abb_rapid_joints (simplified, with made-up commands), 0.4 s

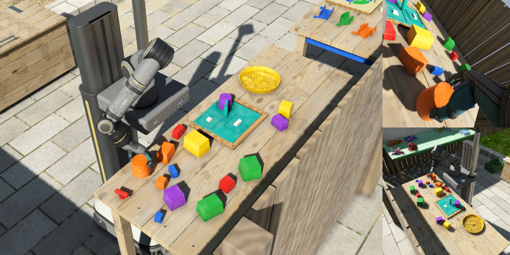R joints 11 45 -61 134 -93 -75 24, 249 -216 85, 0 1 -100, 92 39 0, 57, tips 13 4 105, 18 73 105, 3 74 105. Torso joints 577. Base. Camera 1118 -963 1335, -46 56 -69, 78 62 -2
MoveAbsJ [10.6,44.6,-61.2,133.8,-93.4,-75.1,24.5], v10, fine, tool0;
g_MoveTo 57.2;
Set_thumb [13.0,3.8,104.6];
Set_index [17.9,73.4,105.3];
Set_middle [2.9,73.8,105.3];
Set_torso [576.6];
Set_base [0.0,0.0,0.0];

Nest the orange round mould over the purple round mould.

MoveAbsJ [-15.6,31.5,-66.9,140.6,-93.3,-64.4,43.8], v300, fine, tool0;
g_MoveTo 42.4;
Set_thumb [12.1,17.8,103.6];
Set_index [17.0,65.4,105.2];
Set_middle [3.3,67.9,104.9];
Set_base [-0.1,0.1,0.0];
